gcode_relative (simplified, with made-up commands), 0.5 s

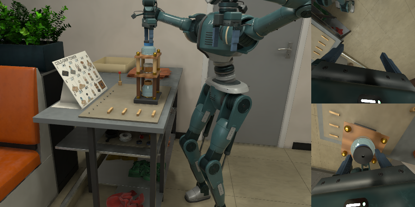R 384 -180 371, 0 0 -100, 1 -100 0, 68. L 290 420 413, 0 0 -100, 0 100 0, 110. Base. Camera 877 1257 534, -33 -88 -34, -94 35 2

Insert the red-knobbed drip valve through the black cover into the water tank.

T1 G91 G1 X10.9 Y-43.6 Z35.4 A0.0 B0.0 C-1.8 S32.4
